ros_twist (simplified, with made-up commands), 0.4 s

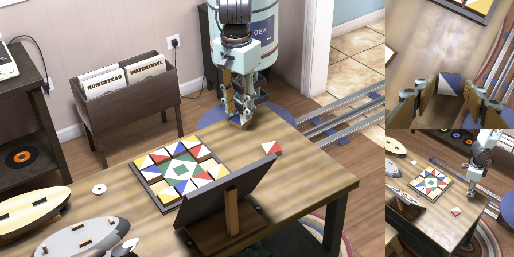R 534 -382 60, 0 -1 -100, -96 -27 0, 60. Camera 1565 -1041 944, -71 34 -61, 49 87 -9

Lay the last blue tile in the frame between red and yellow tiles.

twist: {linear: {x: 0.000, y: 0.006, z: -0.002}, angular: {x: 0.00, y: 0.00, z: 0.02}}
gripper: {position: 0.060}
